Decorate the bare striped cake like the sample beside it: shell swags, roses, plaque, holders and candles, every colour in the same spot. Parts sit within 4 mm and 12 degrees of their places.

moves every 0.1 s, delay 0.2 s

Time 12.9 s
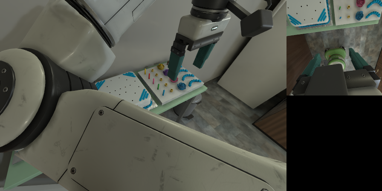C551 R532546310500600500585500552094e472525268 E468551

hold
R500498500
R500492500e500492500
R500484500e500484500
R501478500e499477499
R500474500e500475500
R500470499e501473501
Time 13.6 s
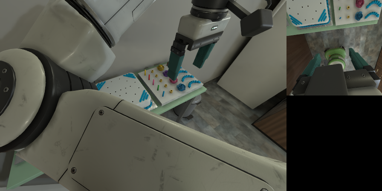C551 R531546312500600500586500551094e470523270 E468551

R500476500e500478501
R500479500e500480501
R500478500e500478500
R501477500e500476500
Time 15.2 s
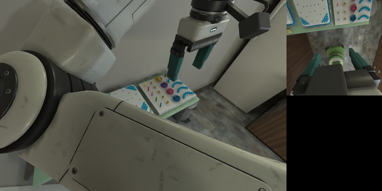C551 R531548310500600500585500553094e471526267 E468551

B513483496
B520472495
R501500501 B526464493
B530459492
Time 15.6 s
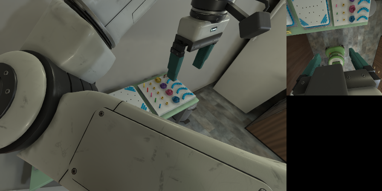C550 R536548315500600500585500552094e477526275 E468551

B533457491
B533456491
B530459491
B526464492
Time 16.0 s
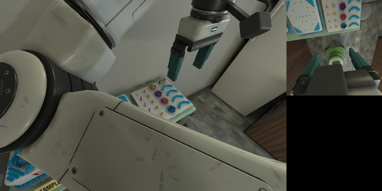C551 R533544316500600500586500551094e473523278 E468551

B521472494
B513482496
B505492498
hold
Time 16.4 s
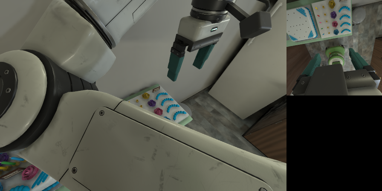C551 R533547316500600500585500553094e473525273 E468551

hold
hold
hold
hold
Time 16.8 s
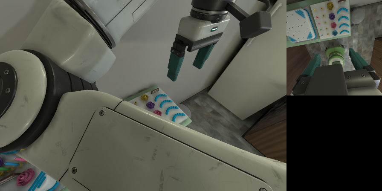C551 R531546312500600500586500552094e470524270 E468551

E502501
E518506
E548515
E582525
E609534
E619537
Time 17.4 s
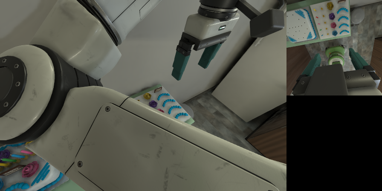C552 R530548307500600500587500549094e468526267 E475553

E611535
E586527
hold
hold
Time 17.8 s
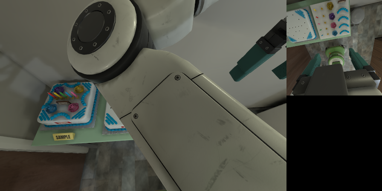C560 R568546288500600500600500506094e494524280 E503562

hold
hold
hold
hold
